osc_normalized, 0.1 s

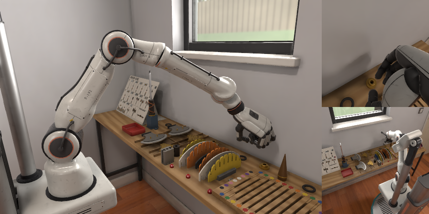R 751 -238 105, 22 21 -95, 54 -84 -6, 17, tips 24 40 155, 25 93 157, 9 62 106, -14 57 94, -30 56 85. Base. Camera -50 -785 555, 51 81 -29, 84 -55 -4

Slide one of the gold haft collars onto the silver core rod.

[0.025, -0.071, -0.080, -0.030, 0.011, -0.046, 0.76, 0.000, 0.000, 0.000, 0.000, 0.000, 0.000, 0.000, 0.000, 0.000, 0.000, 0.000, 0.000, 0.000, 0.000, 0.000, 0.000, 0.000, 0.000]
